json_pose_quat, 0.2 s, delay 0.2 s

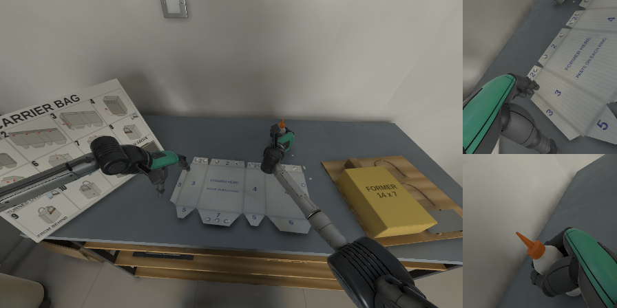R 758 -187 57, 95 21 -22, 21 -98 -2, 0, tips 15 36 122, 21 52 124, 4 48 122, -13 52 120, -28 82 109. L 502 178 51, 1 0 -100, -86 50 0, 96, tips 15 12 123, 21 -106 124, 4 -106 126, -13 -107 121, -28 -104 102. Base. Head 0 34. Camera 169 0 495, 71 0 -70, 0 -100 0
{"right": {"position": [0.758, -0.187, 0.057], "rotation": [0.074, -0.777, -0.074, -0.621], "gripper": 0.000, "thumb": [0.015, 0.036, 0.122], "index": [0.021, 0.052, 0.124], "middle": [0.004, 0.048, 0.122], "ring": [-0.013, 0.052, 0.120], "little": [-0.028, 0.082, 0.109]}, "left": {"position": [0.502, 0.178, 0.051], "rotation": [0.003, -0.498, 0.867, 0.000], "gripper": 0.096, "thumb": [0.015, 0.012, 0.123], "index": [0.021, -0.106, 0.124], "middle": [0.004, -0.106, 0.126], "ring": [-0.013, -0.107, 0.121], "little": [-0.028, -0.104, 0.102]}, "base": [0.000, 0.000, 0.000], "head": [-0.002, 0.593]}

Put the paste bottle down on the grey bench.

{"right": {"position": [0.758, -0.186, 0.051], "rotation": [0.074, -0.778, -0.075, -0.620], "thumb": [0.015, 0.041, 0.121], "index": [0.021, 0.048, 0.122], "middle": [0.004, 0.049, 0.123], "ring": [-0.012, 0.050, 0.119], "little": [-0.028, 0.081, 0.109]}, "left": {"little": [-0.028, -0.105, 0.102]}}
